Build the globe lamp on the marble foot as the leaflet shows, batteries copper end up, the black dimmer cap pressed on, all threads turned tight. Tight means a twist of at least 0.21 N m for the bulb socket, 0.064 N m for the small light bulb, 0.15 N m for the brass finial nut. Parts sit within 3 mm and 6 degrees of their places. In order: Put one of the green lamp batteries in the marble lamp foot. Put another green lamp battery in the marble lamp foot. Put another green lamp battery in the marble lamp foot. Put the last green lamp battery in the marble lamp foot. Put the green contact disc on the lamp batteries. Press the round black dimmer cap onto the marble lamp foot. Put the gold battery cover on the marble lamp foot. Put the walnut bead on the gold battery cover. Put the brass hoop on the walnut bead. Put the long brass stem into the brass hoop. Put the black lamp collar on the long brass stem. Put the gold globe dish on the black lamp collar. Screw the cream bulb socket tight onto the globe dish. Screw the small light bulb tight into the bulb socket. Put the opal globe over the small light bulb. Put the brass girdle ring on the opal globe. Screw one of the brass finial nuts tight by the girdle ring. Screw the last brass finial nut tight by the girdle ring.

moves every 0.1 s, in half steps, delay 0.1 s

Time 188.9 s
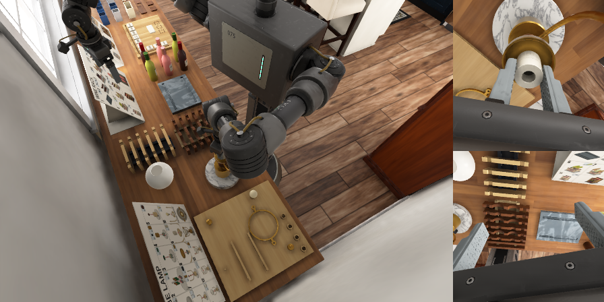C560 R394656421500600500428500569110e403577482 L497721372500600500550500587031e511623321

L499500502500618500500
L499500502500618500500
L499500502500616500500
L499500502500616500500e497496503
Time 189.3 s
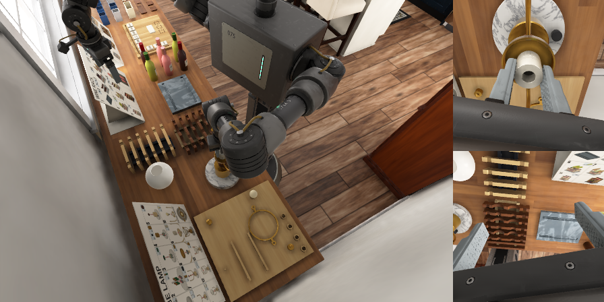C560 R394656421500600500428500569110e403577482 L497721372500600500599500515031e511622321

L499500502500618500500
L500500502500614500500
L500500502500594500500
L500500502500570500500
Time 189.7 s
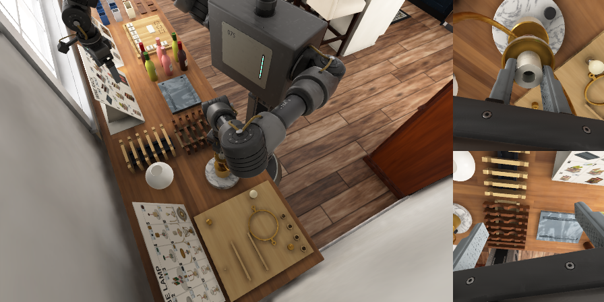C560 R394656421500600500428500569110e403576482 L497721372500600500579500439031e511622321

L500500502500540500500
hold
hold
hold
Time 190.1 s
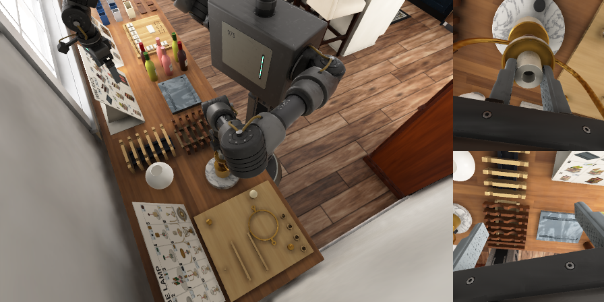C560 R394656421500600500428500569110e403576482 L496721372500600500556500417031e511622321

L500500502500500500510
L500500502500500500507
hold
hold
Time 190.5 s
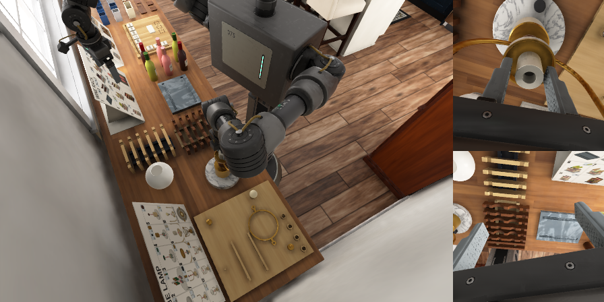C560 R394656422500600500428500569110e403576482 L496721372500600500556500417039e511622321

L501500498500488500500
L501500498500466500500e499492502
L500500500500438500500
L500500500498410500500
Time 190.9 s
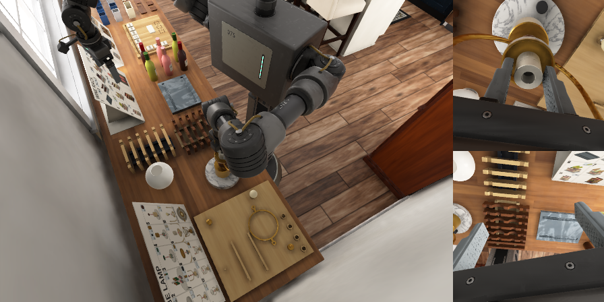C560 R394656421500600500428500569110e403576482 L497721372500600500567500426038e511622321

L500500502500390500500
L500500500500384500500
L500500500500384500500
L500500500500382500500e499496502
